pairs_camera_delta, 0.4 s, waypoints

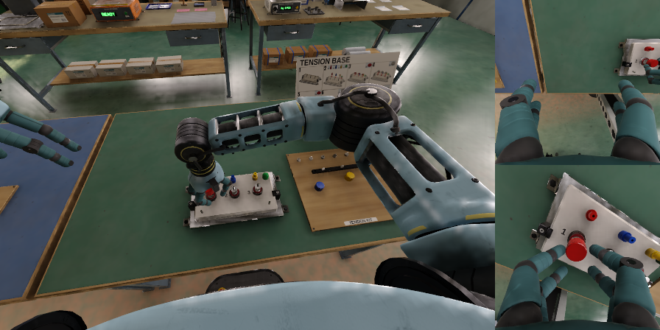R -103 82 523, 0 58 82, 79 -50 36, 32, tips 18 -24 131, 19 24 131, -19 24 131, -19 -24 131. L -400 -15 328, 0 58 81, 99 -11 8, 112, tips 19 66 131, 19 -66 131, -19 -66 131, -19 66 131. Base. Camera 570, 0 -58 -82

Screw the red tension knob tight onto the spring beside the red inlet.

R: position x=+7 y=-14 z=+9 rotation rx=+0.0 ry=-34.6 rz=-48.9 grip=+1 thumb thumb_x=+0 thumb_y=+0 thumb_z=+1 index index_x=+0 index_y=+0 index_z=-1 middle middle_x=+0 middle_y=+0 middle_z=-1 ring ring_x=+0 ring_y=+0 ring_z=-1 | L: position x=+0 y=+0 z=+0 rotation rx=+0.0 ry=-0.1 rz=+0.0 | base forward=+0 left=+0 turn_left=+0.0
